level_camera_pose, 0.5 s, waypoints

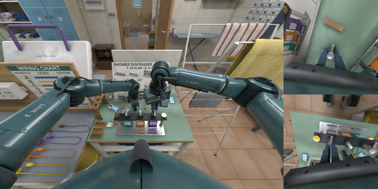R 65 381 300, 0 100 1, -93 0 -36, 6. L -51 549 436, -1 100 0, 20 0 -98, 23. Base. Head 0 44. Camera 565, 0 69 73, 100 0 0
R516595325500600501407500464006 L487637359499600500520500402023 B500500500 E500500

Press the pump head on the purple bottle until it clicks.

R516595325500600500407500464034 L487638359499600500520500402014
